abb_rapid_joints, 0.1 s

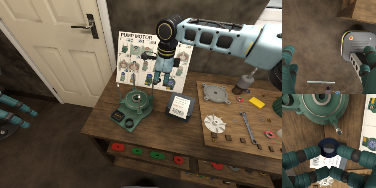R joints 108 20 -104 78 108 -86 69, 525 -71 191, 0 0 -100, 97 -24 0, 21, tips 19 -19 109, 19 19 109, -19 6 108, -19 -6 108. L joints 129 102 -101 129 -79 115 -60, 303 401 240, 0 0 -100, 0 -100 0, 112, tips 19 66 131, 19 -66 131, -19 -66 131, -19 66 131. Torso joints 620. Base. Head 2 48. Camera 131 4 557, 66 2 -75, 3 -100 0
T_ROB_R: MoveAbsJ [108.1,20.2,-104.4,77.7,108.4,-86.1,68.8], vmax, fine, tool0;
T_ROB_R: g_MoveTo 21.2;
T_ROB_R: Set_thumb [18.6,-18.8,109.1];
T_ROB_R: Set_index [18.6,18.6,108.9];
T_ROB_R: Set_middle [-18.6,6.4,107.6];
T_ROB_R: Set_ring [-18.6,-6.3,107.6];
T_ROB_L: MoveAbsJ [128.6,102.2,-101.0,128.6,-79.0,115.4,-60.3], vmax, fine, tool0;
T_ROB_L: g_MoveTo 111.7;
T_ROB_L: Set_thumb [18.6,66.1,131.0];
T_ROB_L: Set_index [18.6,-66.1,131.1];
T_ROB_L: Set_middle [-18.6,-66.1,131.1];
T_ROB_L: Set_ring [-18.6,66.1,131.0];
Set_torso [619.6];
Set_base [0.0,0.0,0.0];
Set_head [1.9,48.5];

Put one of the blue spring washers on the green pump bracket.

T_ROB_R: MoveAbsJ [105.7,9.9,-102.5,68.6,107.7,-86.6,63.6], vmax, fine, tool0;
T_ROB_R: g_MoveTo 6.2;
T_ROB_R: Set_thumb [18.6,-16.0,107.8];
T_ROB_R: Set_index [18.6,14.1,106.7];
T_ROB_R: Set_middle [-18.6,4.9,106.5];
T_ROB_R: Set_ring [-18.6,-4.8,106.5];
T_ROB_L: MoveAbsJ [128.6,102.2,-101.0,128.6,-78.9,115.4,-60.3], vmax, fine, tool0;
Set_base [0.0,-0.1,0.0];
